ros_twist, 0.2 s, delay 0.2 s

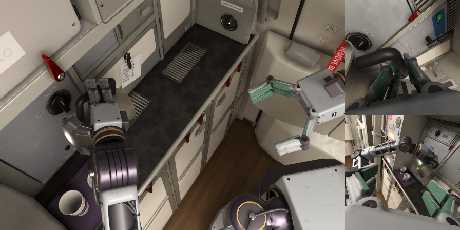R 189 225 426, -9 92 -37, 100 10 0, 112. L 371 567 386, 97 18 -16, 21 -31 93, 17. Camera -32 418 906, 49 -3 -87, -16 -98 -6

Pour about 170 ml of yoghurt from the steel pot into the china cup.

right_twist: {linear: {x: 0.000, y: 0.000, z: 0.000}, angular: {x: 0.00, y: 0.00, z: 0.00}}
right_gripper: {position: 0.112}
left_twist: {linear: {x: -0.001, y: 0.001, z: 0.000}, angular: {x: -0.01, y: -0.02, z: 0.00}}
left_gripper: {position: 0.000}
